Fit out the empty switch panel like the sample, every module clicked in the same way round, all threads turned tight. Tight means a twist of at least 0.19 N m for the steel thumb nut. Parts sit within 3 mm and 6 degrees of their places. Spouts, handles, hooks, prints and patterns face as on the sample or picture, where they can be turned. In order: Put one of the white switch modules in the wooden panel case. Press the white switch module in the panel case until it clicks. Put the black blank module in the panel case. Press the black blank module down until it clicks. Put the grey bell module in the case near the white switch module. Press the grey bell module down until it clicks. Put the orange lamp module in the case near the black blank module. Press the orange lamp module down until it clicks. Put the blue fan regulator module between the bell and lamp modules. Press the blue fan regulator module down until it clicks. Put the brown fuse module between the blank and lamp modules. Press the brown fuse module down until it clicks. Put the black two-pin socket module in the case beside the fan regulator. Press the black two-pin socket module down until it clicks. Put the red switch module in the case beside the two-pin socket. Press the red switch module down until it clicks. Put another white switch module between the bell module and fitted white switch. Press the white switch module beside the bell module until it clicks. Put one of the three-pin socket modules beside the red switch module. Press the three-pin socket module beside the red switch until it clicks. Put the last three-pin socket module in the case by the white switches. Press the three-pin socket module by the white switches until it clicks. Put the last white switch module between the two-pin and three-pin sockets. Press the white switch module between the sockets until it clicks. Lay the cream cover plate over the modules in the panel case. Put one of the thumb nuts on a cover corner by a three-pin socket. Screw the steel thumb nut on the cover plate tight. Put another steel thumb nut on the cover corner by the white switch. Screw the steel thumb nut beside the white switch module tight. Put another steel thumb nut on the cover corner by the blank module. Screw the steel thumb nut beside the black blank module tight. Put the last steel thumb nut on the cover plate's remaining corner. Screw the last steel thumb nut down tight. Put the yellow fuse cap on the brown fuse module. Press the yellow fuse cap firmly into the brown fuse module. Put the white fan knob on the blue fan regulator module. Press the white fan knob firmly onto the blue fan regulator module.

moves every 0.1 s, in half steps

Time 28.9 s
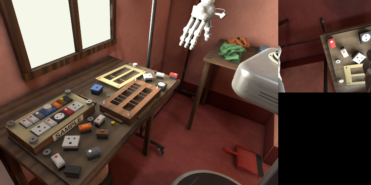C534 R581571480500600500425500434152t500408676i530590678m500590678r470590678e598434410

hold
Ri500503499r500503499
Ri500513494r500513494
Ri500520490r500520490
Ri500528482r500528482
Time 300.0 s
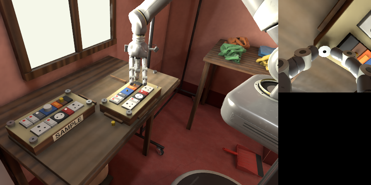C534 R505615461499599490506490401020t500477676i530624658m500520678r470625657e568483426

R500500500500526497500t500508497i500493506m500486494r500493506
R500500500501552494500i500493506m500486494r500493506
R500500500499580493500t500509497i500492506m500486495r500492506e476496476
R500500500500602490500t500509497i500492506r500492506
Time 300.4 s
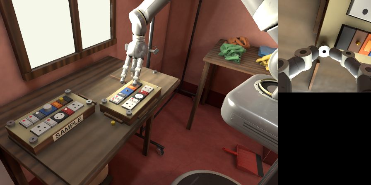C534 R505615461499599490459490409017t500478675i530615665m500518677r470616664e566482422

R500500500498612488500i500492506r500492506
R500500500498614488500i500492505r500492505
R502502499500614487500i500492505r500492505
R502502499500614487500i500493504r500492505
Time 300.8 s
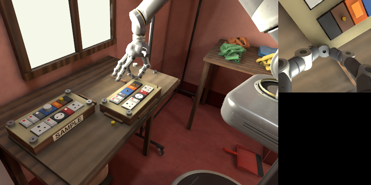C534 R505615461499599490404497473016t500478675i530606671m500518677r470607670e559482416

R502502499500614487500t500508497i500493504m500489496r500492505
R502502499498614488500t500505498m500493498r500494503e466508464
R502502499498614488500t500504499i500499500m500495499r500500499
R502502499500614487500t500503499i500504497r500504497
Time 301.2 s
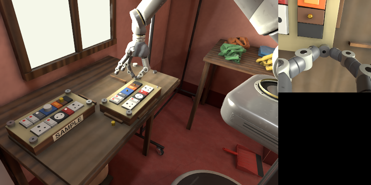C534 R505615461499599490418505557016t500479675i530601674m500518677r470601673e553483408

R502504499499614486500i500507496r500507496
R502504499498614488500i500507496m500494498r500507496
R502504499498614488500i500505497
R503504497498614488500i500503498r500503498
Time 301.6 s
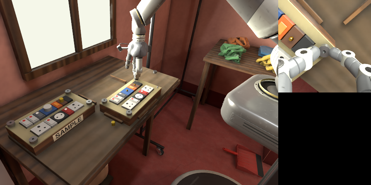C534 R505615462499599490481510598015t500480675i530608669m500518677r470608669e546486401

R503504497500614487500r500502499e463524460
R502504496499614486500
R502504496497614487500i500501499
R500504497498614488500
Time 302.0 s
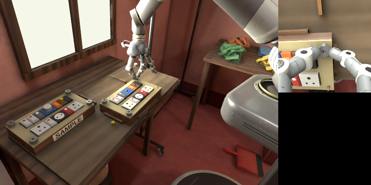C534 R505615462500599490564508576015t500480675i530609668m500518677r470610668e539491393

R500504497498614488500
R499504496500614487500e464540462
R499504496500614487500
R499504496498614488500m500493498
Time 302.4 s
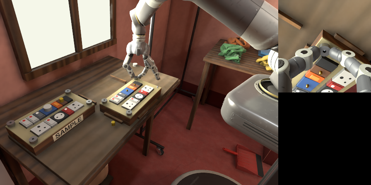C534 R506614462499600490599500488015t500480674i530610668m500518677r470610668e532499385

R500504497498614488500
R499506498498610488500e471552470
R499506498500590490500
R499506498499564493500
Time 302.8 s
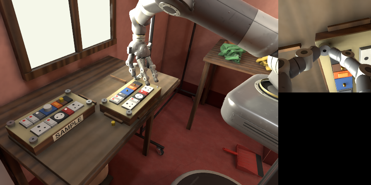C534 R505614461499600490565493424014t500480674i530610668m500517677r470610668e526508379

R500506500497534497500
hold
hold
R500504497500494500500m500496499
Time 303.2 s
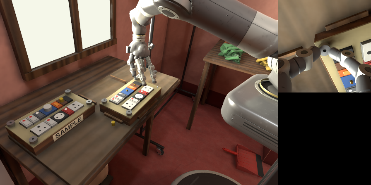C534 R505614461499599490557492418013t500481674i530610668m500517677r470610668e525510379

R500502497500488500500t500501500m500499500
R500498500500470503500t500499500m500501500
R500494500499446506500t500498500m500503500
R503492500499418508500t500496500m500504500
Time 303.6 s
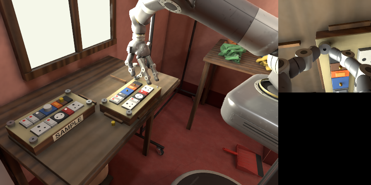C534 R505613461499599490580494440016t500480674i530610668m500518677r470610668e527507380

R503492500500398510500t500496500i500504497m500505500r500504497
R500496500502388512500t500496501i500509494m500505501r500509493e527456524
R500498500502386512500t500496501i500510493r500511492
R500498500500386513500i500509494r500510492
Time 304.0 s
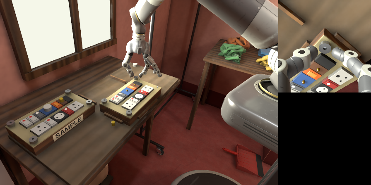C534 R505613461500599490598502520025t500475675i530619662m500523678r470619662e533497386

R500498500500386513500i500506495r500507495
R501500502502386512500i500504496m500501500
R502500499502386512500r500502498
R500500500499386511500i500502498e529476533
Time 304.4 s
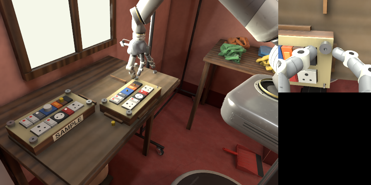C534 R505613461499599490546509588027t500474675i530623658m500524678r470624658e541489394

R500498500499386511500
R500500500500386513500r500501499
R502500499500388513500
R503500500502388512500
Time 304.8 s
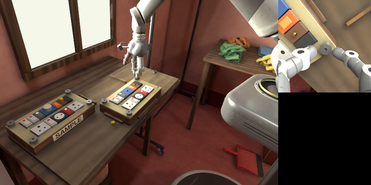C534 R506613461499599490461509592027t500474675i530625657m500524678r470624657e548484402

R500498500502386512500
R500500500499386511500e527492530
R501500502500388513500
R500500500500386513500
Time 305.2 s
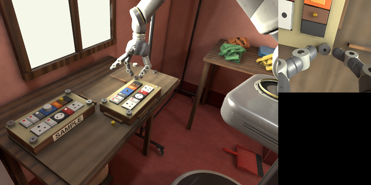C534 R505613461499599490408503539027t500474675i530625657m500524678r470625657e554482409

R500498500502386512500
R500500500502388512500
R500500500500388510500
R501502502499386511500
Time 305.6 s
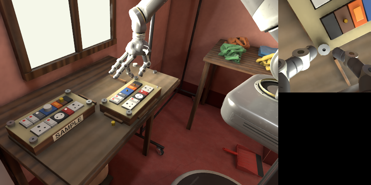C534 R505613461500599490417494444027t500474675i530625657m500524678r470625657e561481416

R500504500500386513500e524504530
R500508500500388513500
R500510500502392512500
R501510502500410510500
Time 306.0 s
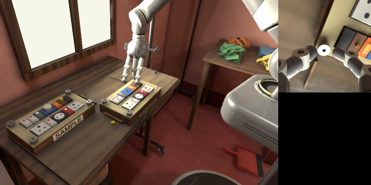C534 R505614461499599490478490403027t500474675i530625657m500524678r470625657e566482423

R500508500499436506500
R499504498500468503500
hold
R502498499500500500500
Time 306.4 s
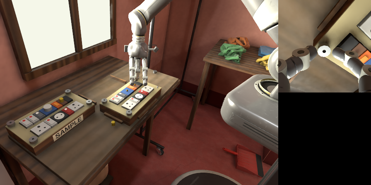C534 R505615461500599490509490401027t500474675i530625657m500524678r470625657e568483426

R501498502
hold
Rt500503500m500496500
Rt500504500m500495500
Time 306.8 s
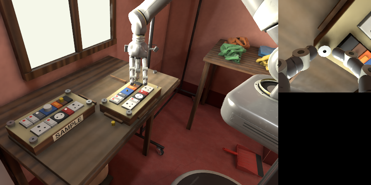C534 R505615461500599490508490401026t500474675i530625657m500524678r470625657e568483426

R500500500500502500500m500495500
Rt500504500m500496500
R500500500500502500500t500501500m500497499
R500500500500504500500t500503499i500497503m500492497r500496503
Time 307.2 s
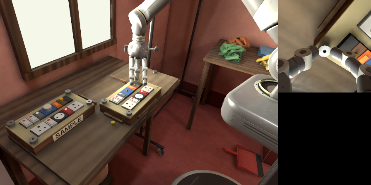C534 R505615461500599489507490401019t500478676i530625657m500520678r470625657e568483426

R500500500500508500500t500507498i500494505m500487495r500493506
R500500500500526497500t500508497i500493506m500486495r500493506
R500500500501550494500t500509497i500492506m500486495r500492506
R500500500501580492500t500506498i500492506m500490497r500492506
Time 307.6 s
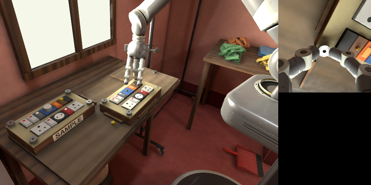C534 R505615461499599490478490403016t500478675i530617663m500518677r470616664e567482424

R500500500500602490500t500504499i500492506m500494498r500492506e471496470
R500502500498612488500i500493505r500493505
R500502500498614488500i500495504
R503500500500614487500i500498501r500498501
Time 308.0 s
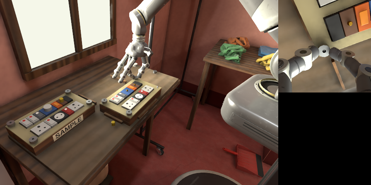C534 R505615461499599489412494453017t500478676i530609669m500518677r470608669e561482418

R502500499500614487500
R500502500500614487500i500501499r500502499e467506465
R501502502498614488500
R500502500498614488500
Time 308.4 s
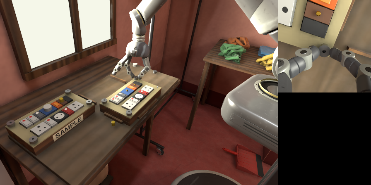C534 R505615461499599489408503538016t500479675i530610668m500518677r470610668e554483410

R502502499500614487500
R502502499500614487500e464512462
R502502499500614487500
R502504499498614488500
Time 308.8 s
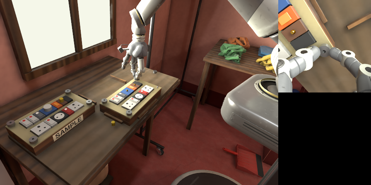C534 R505615462499599490471509595015t500480675i530610668m500518677r470610668e547485403

R502502499498614488500
R502502499498614488500m500494499
R500504497500614487500e465528459
R502504496500614487500
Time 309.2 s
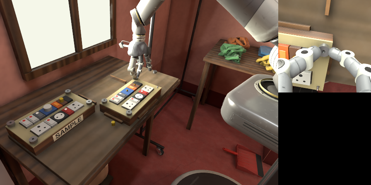C534 R505615462499600490555509583013t500481675i530610668m500517677r470610668e540490395

R501504494498614488500m500494498
R500506497498614488500t500501500
R500506497497614487500e464542465
R499506496497614487500
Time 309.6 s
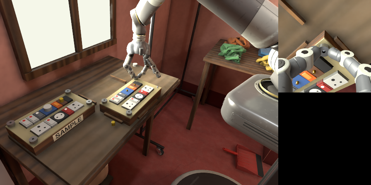C534 R506614462499599490599502510011t500481675i530610668m500516677r470610668e533497387

R498506494498614488500m500496499
R499508496498614488500
R499508496498610488500m500495499
R496508495498590491500t500501500
